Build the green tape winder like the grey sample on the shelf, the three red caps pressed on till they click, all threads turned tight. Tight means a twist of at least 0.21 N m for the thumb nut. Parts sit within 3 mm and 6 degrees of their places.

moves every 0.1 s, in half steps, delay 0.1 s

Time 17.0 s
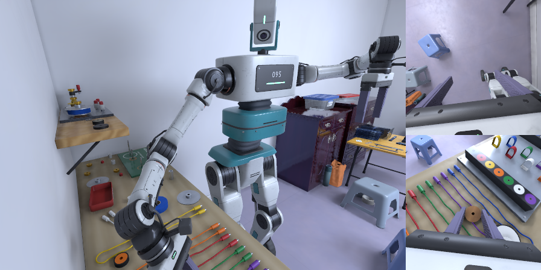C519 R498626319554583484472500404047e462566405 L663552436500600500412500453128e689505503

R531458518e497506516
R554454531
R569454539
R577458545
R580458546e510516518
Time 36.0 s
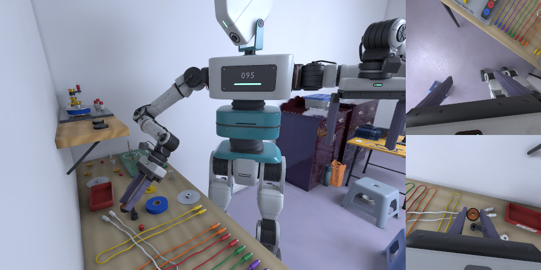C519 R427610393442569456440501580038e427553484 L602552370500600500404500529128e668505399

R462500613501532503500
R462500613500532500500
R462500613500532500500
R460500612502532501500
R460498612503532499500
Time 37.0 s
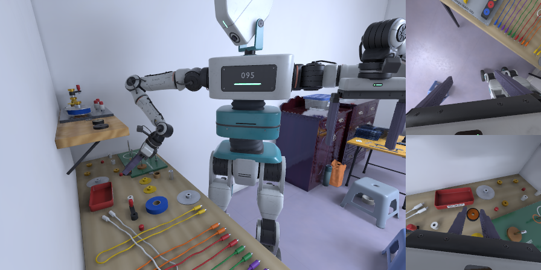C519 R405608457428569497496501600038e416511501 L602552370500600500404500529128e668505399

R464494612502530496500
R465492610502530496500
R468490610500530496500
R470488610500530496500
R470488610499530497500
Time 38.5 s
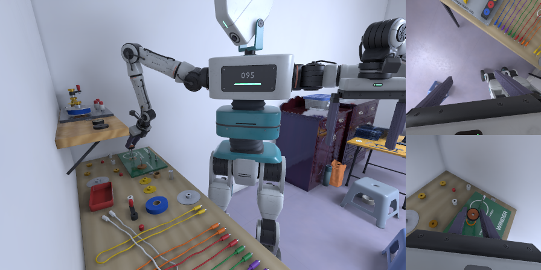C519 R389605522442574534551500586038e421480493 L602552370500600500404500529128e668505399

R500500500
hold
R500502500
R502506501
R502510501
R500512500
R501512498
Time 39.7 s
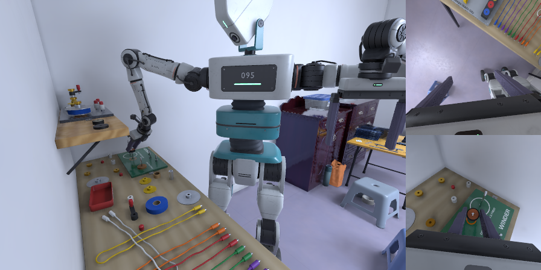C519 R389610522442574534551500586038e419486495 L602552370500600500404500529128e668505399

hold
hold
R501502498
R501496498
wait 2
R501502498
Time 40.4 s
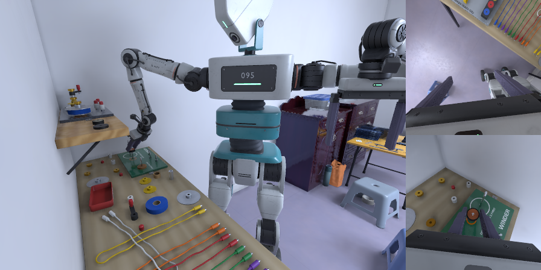C519 R389610522442574534551500586038e419485495 L602552370500600500404500529128e668505399

R500506500
R500506500
R500506500
hold
hold
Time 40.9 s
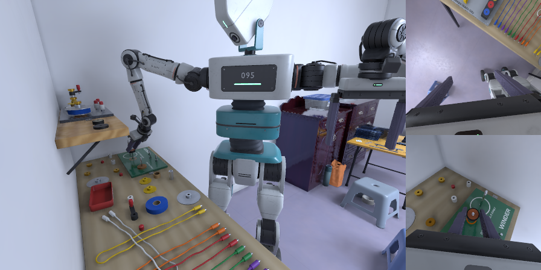C519 R389611522442574534551500586038e419487496 L602552370500600500404500529128e668505399

hold
R500514500
R500530500
R500542500
R500546500
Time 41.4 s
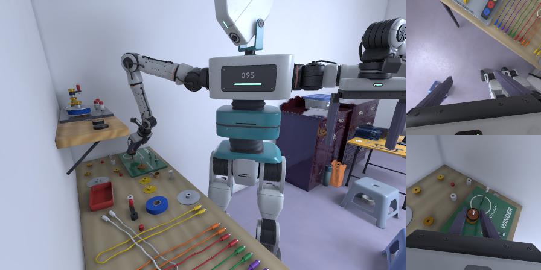C519 R389617522442574534551500586038e418492497 L602552370500600500404500529128e668505399

R500536500
R500524500500500500512
hold
hold
R500502500
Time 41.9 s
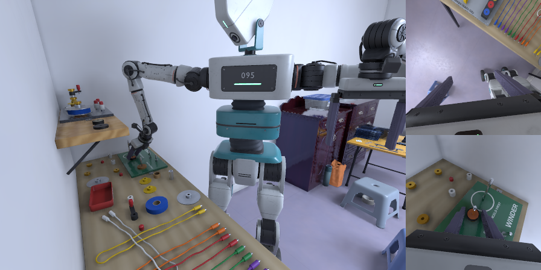C519 R389623522442574534551500586050e417498499 L602552370500600500404500529128e668505399

hold
hold
hold
R502480496500498500500
R506462488500496500490
R517454464502490501500
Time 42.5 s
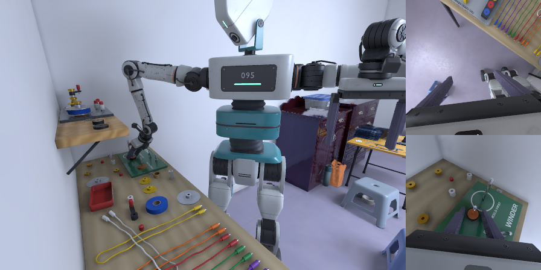C519 R389620521442574534550500587050e417494498 L602552370500600500404500529128e668505399

R527458435501484503500
R534468414501480503500
R536480401501478503500
R534488396501476503500
R535494394501476503500
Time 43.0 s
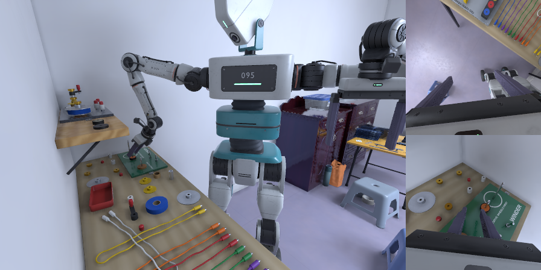C519 R398611500436573524535500594040e418492497 L602552370500600500404500529128e668505399

R534498391501476503500
R531500392501476503500
R531502392500476504500
R532502390498476504500
R531502392499476502500
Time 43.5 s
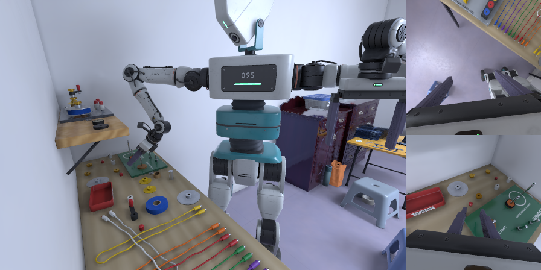C519 R406610473430571511515499599040e416507500 L602552370500600500404500529128e668505399

R530502390499474502500
R530502390498474504500
R532502390498474504500
R532504390499474502500
R532504390499474502500
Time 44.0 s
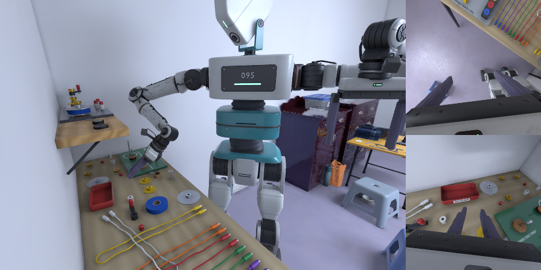C519 R416611440428569493490500599040e421538498 L602552370500600500404500529128e668505399

R532502390499474502500
R534502391499474502500
R536504392499474502500
R536504392497472501500
R536502392497472501500
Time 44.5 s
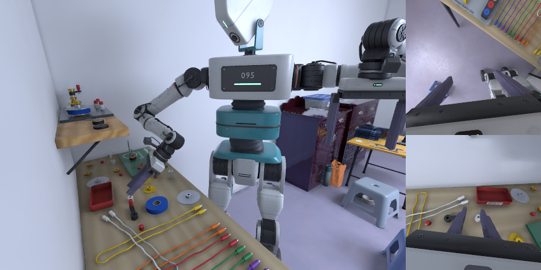C519 R425612410431568476466499594040e428555484 L602552370500600500404500529128e668505399

R537502393499474502500
R540502392497474501500
R542502393497474501500
R541502395497474501500
R541502395498474499500
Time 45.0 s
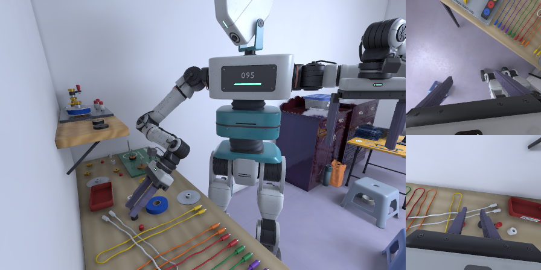C519 R434612383437567461446499584040e434561471 L602552370500600500404500529128e668505399

R544502394498474499500
R545502395497472501500
R546502398497472501500
R548502399498474499500
R551502398498474499500
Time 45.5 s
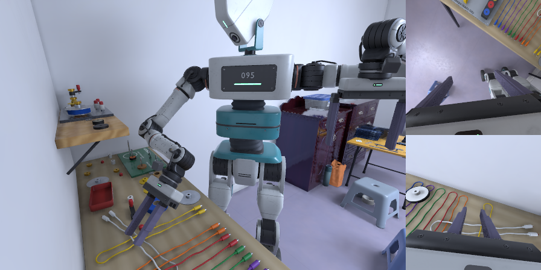C519 R446613354448566445427499569040e441563454 L602552370500600500404500529128e668505399

R552502401498474499500
R553504402498472499500
R555504402498472499500
R557506403498474499500
R558508406498474499500
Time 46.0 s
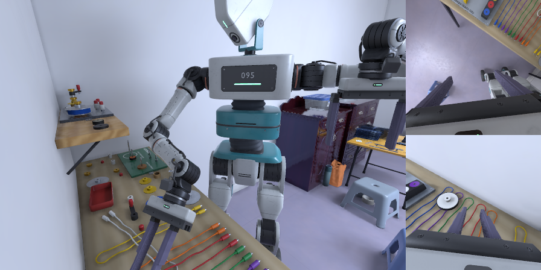C519 R463613323465565433411500546040e455560434 L602552370500600500404500529128e668505399

R556510414498476499500
R550514429498478499500
R537518451498484499500
R520520474498490499500
R507516490501494498500
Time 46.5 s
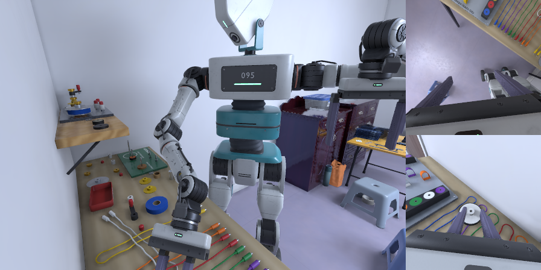C519 R475617304478564427404499529040e468555423 L602552370500600500404500529128e668505399

hold
hold
hold
hold
hold
R493510487
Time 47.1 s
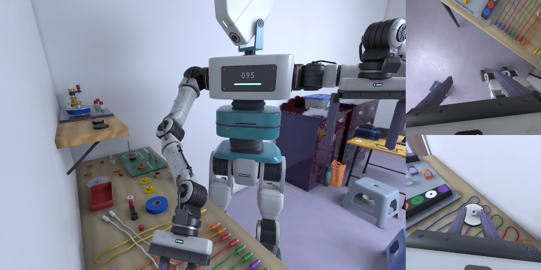C519 R476618303480565426404500527040e468555422 L602552370500600500404500529128e668505399

R488520476
R492522480
R496520491
R497512496
hold
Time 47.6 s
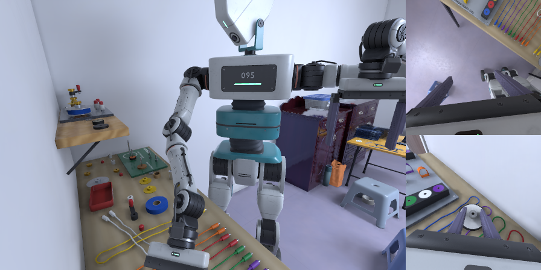C519 R474623299480565426404500527040e475553419 L602552370500600500404500529128e668505399

hold
R500498500500500500475
R499500502
hold
hold
hold
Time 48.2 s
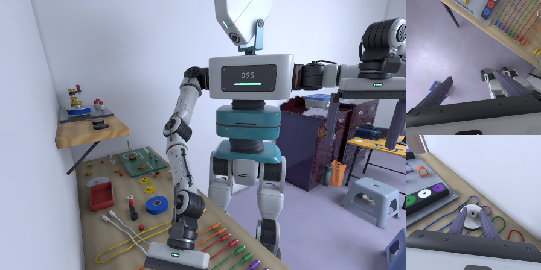C519 R474623300480565426404500527028e475553418 L602552370500600500404500529128e668505399

hold
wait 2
R497484505499502502490
R492470516
R476468542500504500500
R462474568499508497500
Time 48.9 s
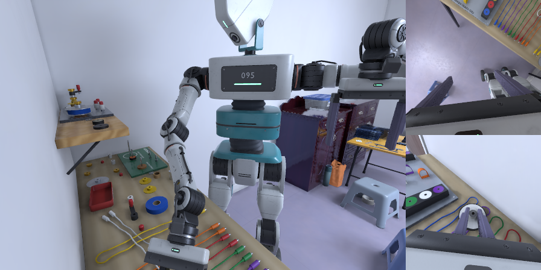C519 R473619302478564426404499528023e466555423 L602552370500600500404500529128e668505399

R453480586498508499500
R451486594500508500500
R449488598500510500500
R449490598500510500500
R450492596500510500500
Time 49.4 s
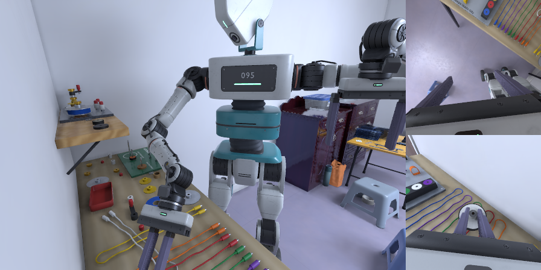C519 R460614327473564428407501536023e444559444 L602552370500600500404500529128e668505399

R452492597500510500500
R451492599500510500500
R451492599500510500500
R451494599502510501500
R453494599502510501500
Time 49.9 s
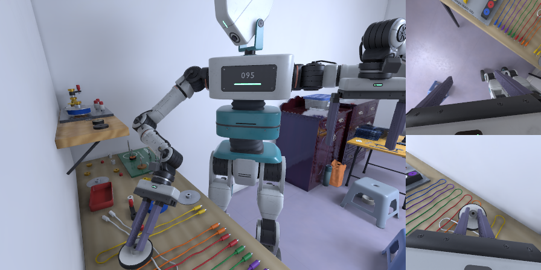C519 R447612354466564431410501544023e430555466 L602552370500600500404500529128e668505399

R453492599500510500500
R453492599500510500500
R454492598500510500500
R456492599500510500500
R456492599499510502500
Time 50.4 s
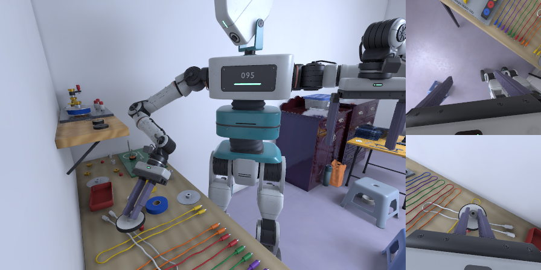C519 R435609379461564434414500551023e422545483 L602552370500600500404500529128e668505399

R455492600499510502500
R456492601502510501500
R457490600503510499500
R457490600500510500500
R459490600500510500500
